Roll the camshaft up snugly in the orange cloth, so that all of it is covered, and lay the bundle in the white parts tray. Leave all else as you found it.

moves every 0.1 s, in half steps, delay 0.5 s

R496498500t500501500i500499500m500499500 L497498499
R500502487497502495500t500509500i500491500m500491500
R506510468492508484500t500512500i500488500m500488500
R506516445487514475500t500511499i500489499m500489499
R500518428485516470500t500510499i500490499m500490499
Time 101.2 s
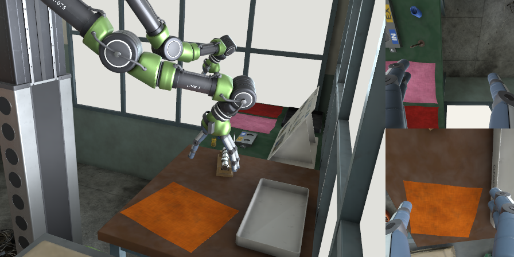C520 R522613489500600500590500456126t500425646i512574647m488574647e454533480 L526605676500600500410500544126t500575645i512426647m488426647e475547614

R487520412481520467500t500511500i500489500m500489500
R469522399477524463500t500512500i500488500m500488500
R443526392474528462500t500512500i500488500m500488500
R418526391474530462500t500512500i500489500m500489500
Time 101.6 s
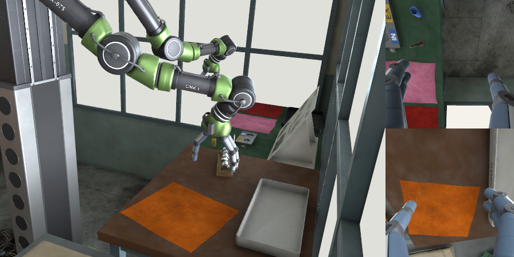C520 R523614486505600497589494454108t500437646i512562647m488562647e451536479 L527605677500600500410500544126t500575645i512426647m488426647e475547614

R396522400474528466500t500510500
R383516411476526470500t500503500i500497500m500497500
R391508430479522477500t500509499i500493499m500493499
R409504448484518481500t500499500i500499500m500499500
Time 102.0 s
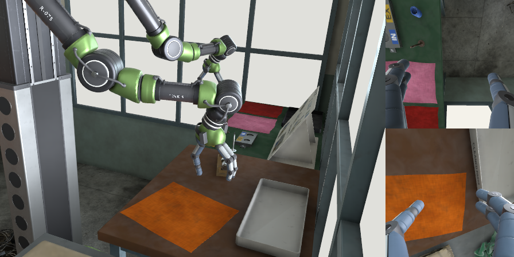C520 R521618472522596485580473446080t500451645i512548647m488548647e436549476 L526605676500600500410500544126t500575645i512426647m488426647e475547614

R436500467t500498500
R464500482
R482498491496504497500t500499500
hold
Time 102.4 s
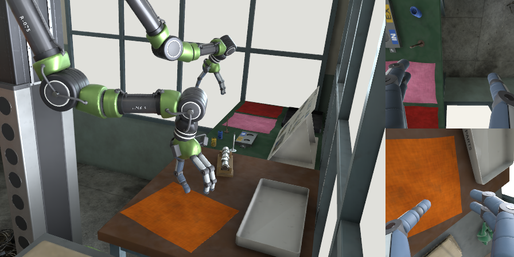C520 R505621457534589469566454440063t500460645i512540646m488540646e412561475 L526605676500600500410500544126t500575645i512426647m488426647e475547614

hold
hold
hold
hold
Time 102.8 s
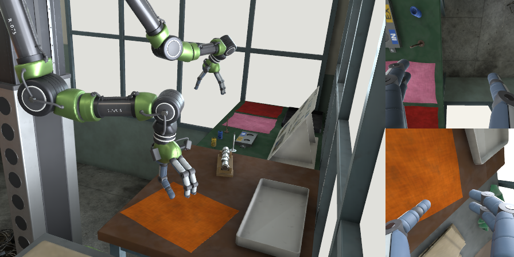C520 R498621453537585464560448439065t500458645i512540647m488540647e402564476 L526605677500600500410500544126t500575645i512426647m488426647e475547614

hold
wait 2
B500500501
B501501507
R495498498 B501501519
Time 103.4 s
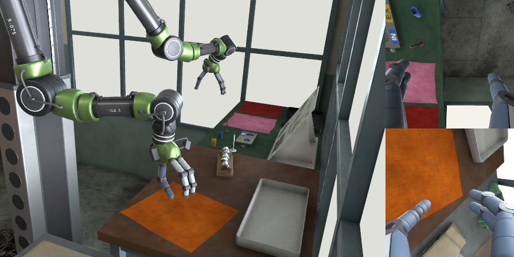C520 R498621453537585463560448439065t500459645i512540647m488540647e402564476 L526605676500600500410500544126t500575645i512426647m488426647e475547614

B502502532
B503503545
B504505555
B504505565
B505506572
B505506578
